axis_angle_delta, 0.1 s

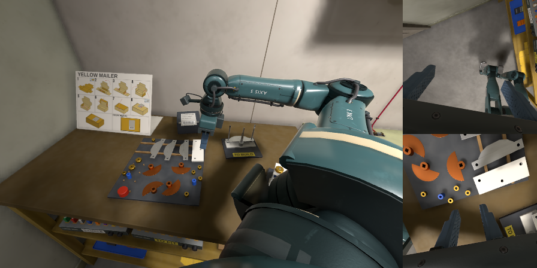R 363 -386 146, 12 8 -99, 54 -84 0, 33. L 402 420 359, 0 0 -100, 0 -100 0, 110. Base. Head -48 37. Camera 87 -65 497, 53 -59 -60, -74 -67 0

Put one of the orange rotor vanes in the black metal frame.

right position: 1.4 5.4 -0.5; rotation: -0.35 0.55 -0.75 4.6
left position: 0.0 0.0 0.0
base: 0.0 0.0 0.0
